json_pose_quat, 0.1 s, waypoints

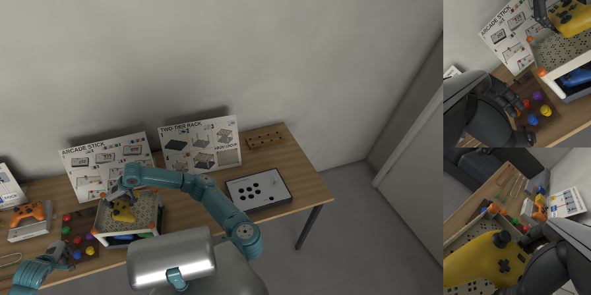R 581 14 221, 0 -3 -100, 58 82 -2, 61, tips 15 8 124, 21 84 125, 4 84 126. L 491 261 241, 0 -1 -100, -96 29 0, 34, tips 15 -22 124, 21 -71 125, 4 -71 125. Base. Camera -130 20 1207, 52 -41 -75, -65 -76 -3
{"right": {"position": [0.581, 0.014, 0.221], "rotation": [0.002, 0.303, 0.953, -0.013], "gripper": 0.061, "thumb": [0.015, 0.008, 0.124], "index": [0.021, 0.084, 0.125], "middle": [0.004, 0.084, 0.126]}, "left": {"position": [0.491, 0.261, 0.241], "rotation": [0.001, 0.594, -0.805, 0.004], "gripper": 0.034, "thumb": [0.015, -0.022, 0.124], "index": [0.021, -0.071, 0.125], "middle": [0.004, -0.071, 0.125]}, "base": [0.000, 0.000, 0.000]}

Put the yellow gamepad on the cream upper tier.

{"right": {"position": [0.587, 0.020, 0.179], "rotation": [0.003, 0.306, 0.952, -0.014], "gripper": 0.046, "thumb": [0.017, 0.036, 0.120], "index": [0.021, 0.066, 0.123], "middle": [0.005, 0.075, 0.124]}, "left": {"position": [0.491, 0.260, 0.241], "rotation": [0.001, 0.589, -0.808, 0.003], "index": [0.022, -0.071, 0.125], "middle": [0.003, -0.071, 0.125]}}
